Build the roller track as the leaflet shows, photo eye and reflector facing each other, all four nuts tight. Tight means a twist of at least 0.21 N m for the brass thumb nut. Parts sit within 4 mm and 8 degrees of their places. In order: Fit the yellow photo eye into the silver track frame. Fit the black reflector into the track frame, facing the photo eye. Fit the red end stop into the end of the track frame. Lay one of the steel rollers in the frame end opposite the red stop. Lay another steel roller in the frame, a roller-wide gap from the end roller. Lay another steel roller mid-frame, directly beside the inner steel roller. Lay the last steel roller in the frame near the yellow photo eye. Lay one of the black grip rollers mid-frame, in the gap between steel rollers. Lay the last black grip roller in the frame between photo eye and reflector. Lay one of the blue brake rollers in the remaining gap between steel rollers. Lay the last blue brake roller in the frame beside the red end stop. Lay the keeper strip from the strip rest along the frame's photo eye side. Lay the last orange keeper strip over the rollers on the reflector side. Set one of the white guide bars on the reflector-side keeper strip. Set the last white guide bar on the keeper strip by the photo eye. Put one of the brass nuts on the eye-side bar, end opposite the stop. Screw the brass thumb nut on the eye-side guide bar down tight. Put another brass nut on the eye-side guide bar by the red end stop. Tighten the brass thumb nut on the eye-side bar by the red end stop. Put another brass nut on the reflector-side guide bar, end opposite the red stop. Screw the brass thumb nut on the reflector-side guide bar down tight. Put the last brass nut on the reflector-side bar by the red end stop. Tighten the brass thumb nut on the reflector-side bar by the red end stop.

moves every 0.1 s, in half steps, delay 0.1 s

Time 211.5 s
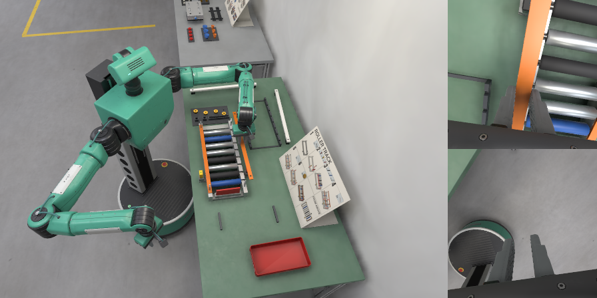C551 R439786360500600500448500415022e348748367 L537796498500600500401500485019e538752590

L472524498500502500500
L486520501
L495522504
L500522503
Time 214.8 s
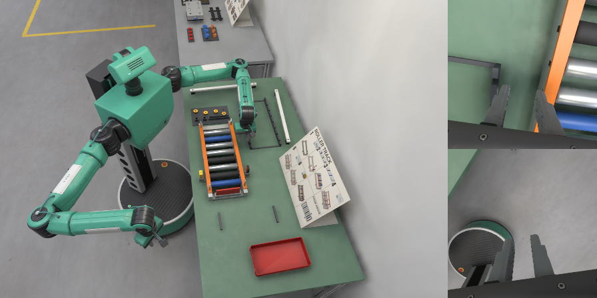C551 R439786360500600500448500415022e348747367 L542811518500600500401500487034e532758609

L555500603500502500500e459488579
L554502602e458486572
L552502603500502500500
L554500604
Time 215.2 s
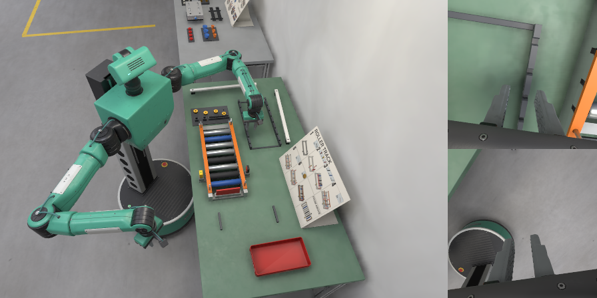C551 R439786360500600500448500415022e348747367 L555811542500600500401500488034e521755630

L555500603
L554500602502502499504
L554500602
L554500602500502500500
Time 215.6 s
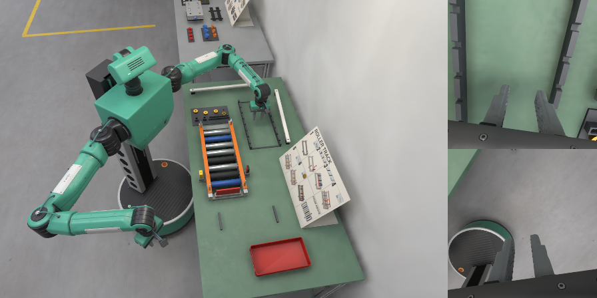C551 R439786360500600500448500415022e348747367 L565812561499600500401499490038e514755638

L554500602500502500500
L554500602
L555500603500502497500
L554500602
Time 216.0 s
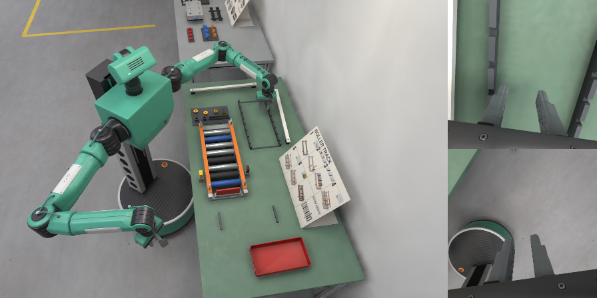C551 R439786360500600500448500415022e348747367 L577812582499600500400499491038e508754644

L554500602500502500500
L553500600500502500500
L553502600e503496498
L554500602500502497504e510496493
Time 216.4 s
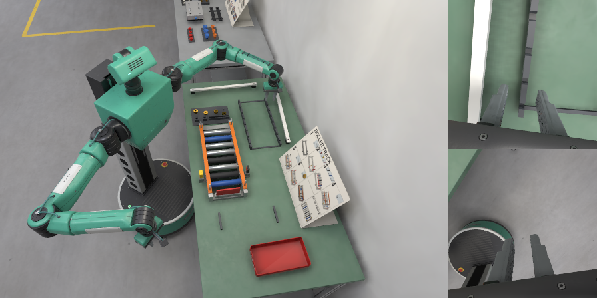C551 R439786360500600500448500415022e348747367 L589812606499600500400499493038e506753646

L554500602e515500487
L552500598502502499500e522504479
L543500580e527502476
L532498558502502499500
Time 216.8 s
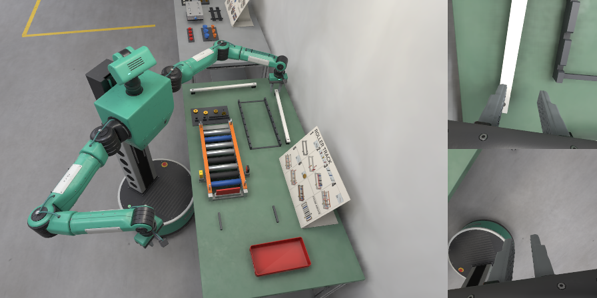C551 R439786361500600500448500415022e348747367 L600813627499600499400499494042e509753643

L517498530
L504498509502500499503
hold
hold
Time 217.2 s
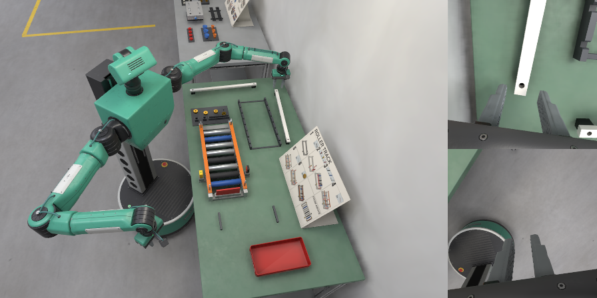C551 R439786361500600500448500415022e348748367 L603813633500600500400500495042e511753641

hold
L498496501500500500503
L498496501500500500495
hold
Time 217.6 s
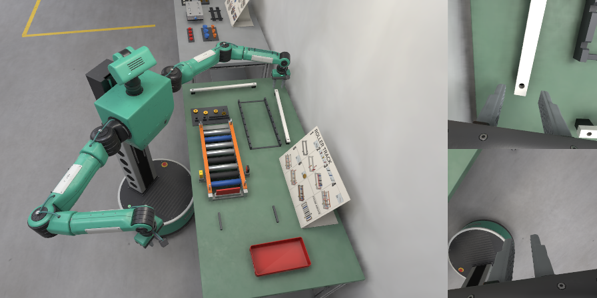C551 R439786361500600500448500415022e348748367 L603813633500600500400500494045e511753641

L497498500
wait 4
L496496498
hold
hold
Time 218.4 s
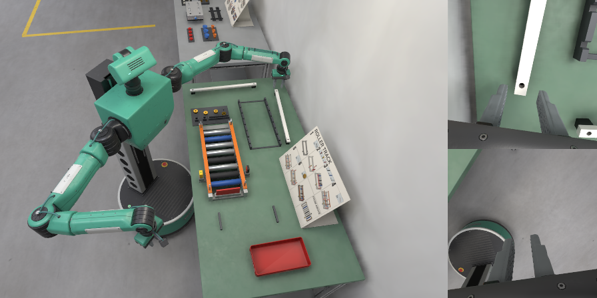C551 R439786361500600500448500415022e348748367 L603813633500600500400500494040e511753642

hold
L500500476
L500500448
L501502420
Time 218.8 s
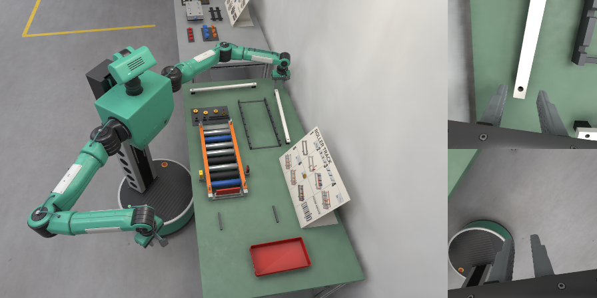C551 R439786361500600500448500415022e348748367 L603813630500600500400500494040e511753641

L500502408
L500504398499500498500
L500502398
L502502400
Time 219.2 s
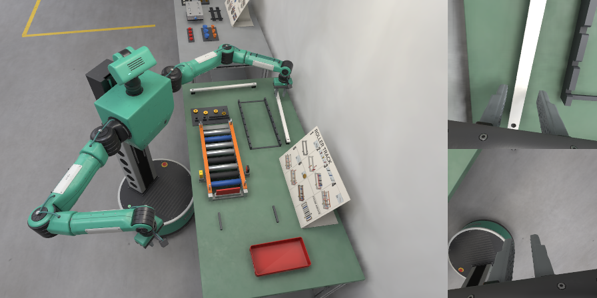C551 R439786360500600500448500415022e348748367 L604814610500600500400500494040e514755638

L503504399e536500457
L502506397
L502508404
L500526431
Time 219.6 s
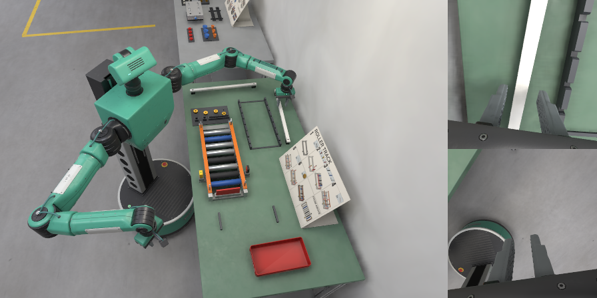C551 R439786360500600500448500415022e348748367 L606816587500600500400500494040e522756628

L498544460
L498544484
L499534496
L498516501
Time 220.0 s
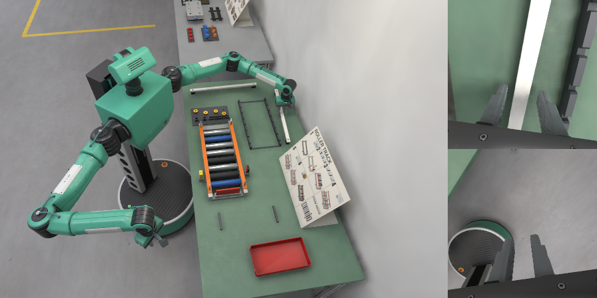C551 R439786360500600500448500415022e348748367 L606824581500600500400500494040e524758625

hold
hold
L500498500500500500460
hold
hold
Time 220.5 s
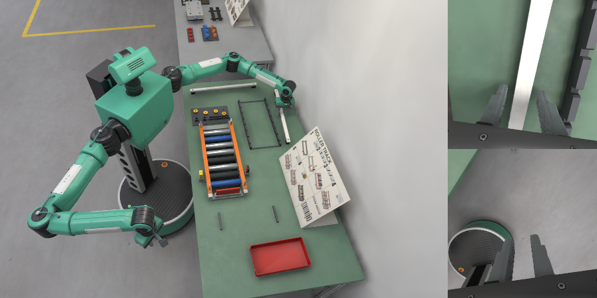C551 R439786360500600500448500415022e348748367 L606825581500600500400500494040e524759625

hold
hold
hold
Re502490496 L497478502e502484499
L496458501
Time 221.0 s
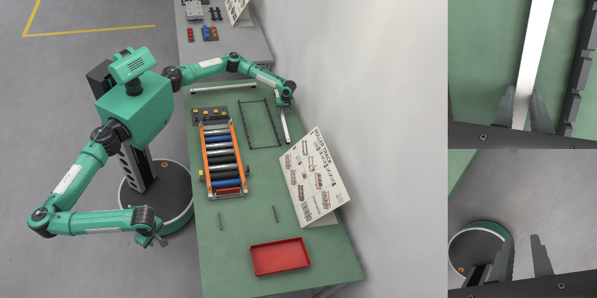C551 R439786360500600500448500415022e348747367 L606825581500600500400500494019e524758625

L494436495
L485428486
L466436460
L443456435500498500500
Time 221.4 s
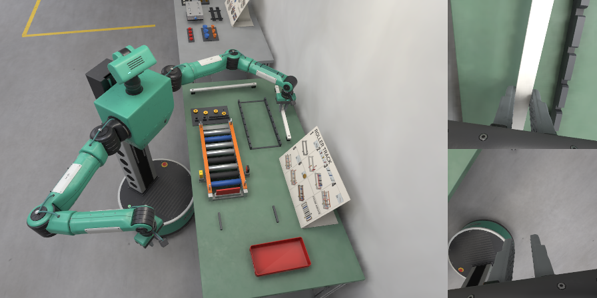C551 R439786361500600500448500415022e348747367 L605814580500600500400500494019e523755626

L430472420
L427476420498498501500
L427478417498496501500e507492490
L427476417
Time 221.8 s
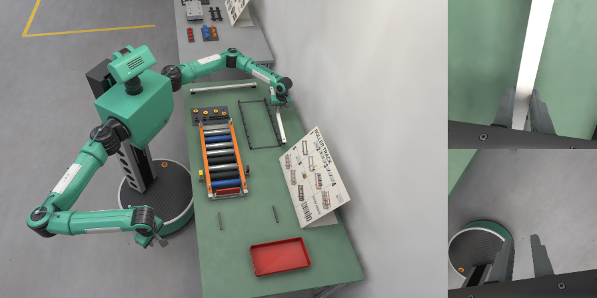C551 R439786360500600500448500415022e348747367 L592807565501600500400501493019e523754627

L427476417
L427478420501498502500
L429478418
L429476418498498501500e522496462
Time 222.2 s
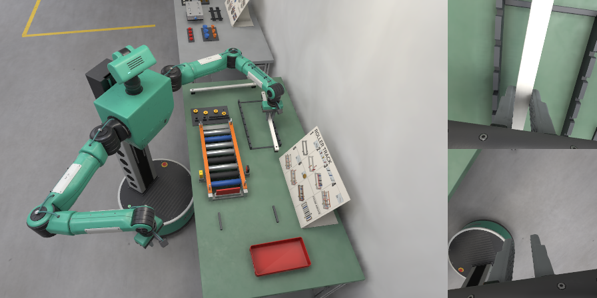C551 R439786360500600500448500415022e348746367 L576803546500600501400500490019e526753622

L429478418498498501500e522492462
L427478420498496501500
L427478420
L429476418500498500500
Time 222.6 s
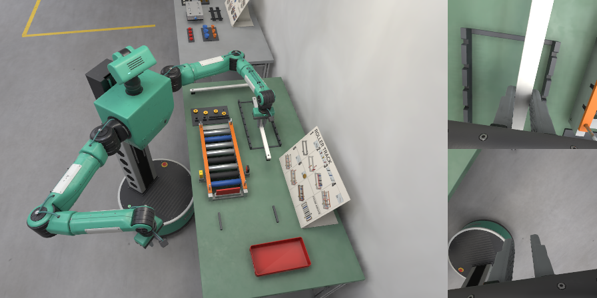C551 R439786360500600500448500415022e348747367 L562798528500600500401500488019e530751614

L430478420500498500500
L430476420e525492432
L430476420498498501500e524486428
L431478422
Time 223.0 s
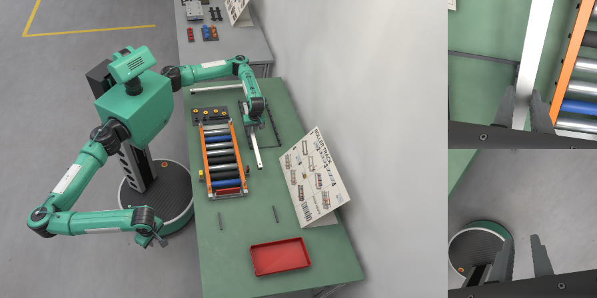C551 R439786360500600500448500415022e348747367 L549795513500600500401500486019e534751604

L443484438500498500500
L458484456
L478492479
L491496494
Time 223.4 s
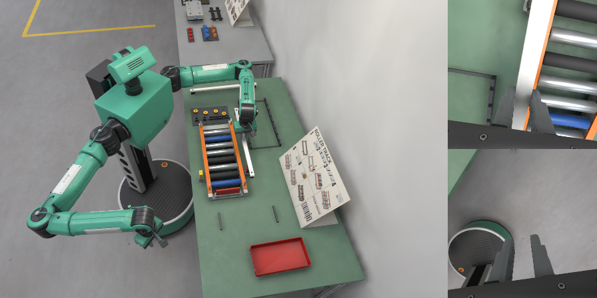C551 R439786360500600500448500415022e348747367 L537791498500600500401500485019e538748590

hold
hold
hold
L500498503
L501498504
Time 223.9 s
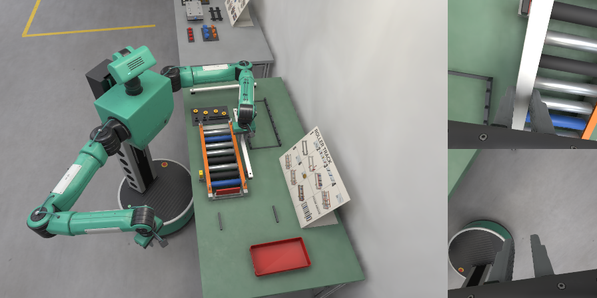C551 R439786360500600500448500415022e348747367 L537791498500600500401500485019e538749590

L502500506
hold
L500498503
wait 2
L481506501
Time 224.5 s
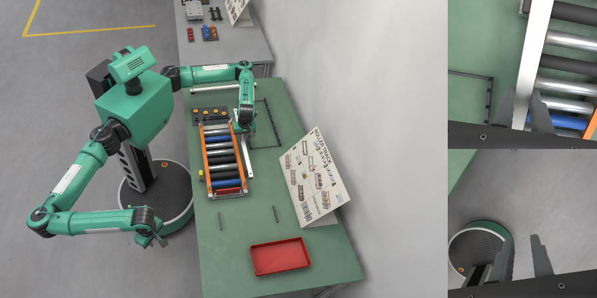C551 R439786360500600500448500415022e348747367 L537791498500600500401500485019e538749590

L466516497498498501500
L470522497
L484522499
L494522502
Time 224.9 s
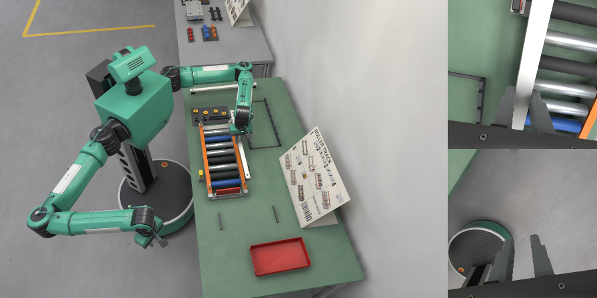C551 R439786360500600500448500415022e348747367 L532794497500600499401500484019e538750589

L500522503
L500520503
L500518503
L500510503
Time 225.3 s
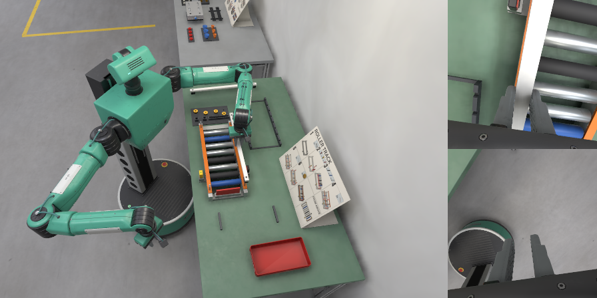C551 R439786360500600500448500415022e348747367 L532799497499600500401499484019e538753590

hold
hold
L500514503
L500532503
